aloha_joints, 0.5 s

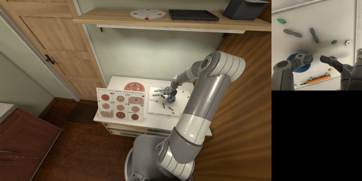R joints 25 40 15 108 -16 38 -89, 578 -94 918, 4 9 -99, 33 94 10, 19, tips 0 -23 158, 30 124 157, 0 20 160, -30 125 157. Torso joints 839. Base. Camera 16 164 1703, 63 6 -77, 10 -100 0
[0.441, 0.694, 0.257, 1.886, -0.287, 0.655, -1.547, 0.13, 0.000, -0.023, 0.158, 0.030, 0.124, 0.157, 0.000, 0.020, 0.160, -0.030, 0.125, 0.157, 0.839, 0.000, 0.000, 0.000]

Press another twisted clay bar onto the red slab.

[0.575, 0.659, 0.394, 2.031, -0.404, 0.637, -1.933, 0.12, 0.000, -0.022, 0.158, 0.030, 0.125, 0.158, 0.000, 0.020, 0.160, -0.030, 0.125, 0.156, 0.839, 0.000, 0.000, 0.000]
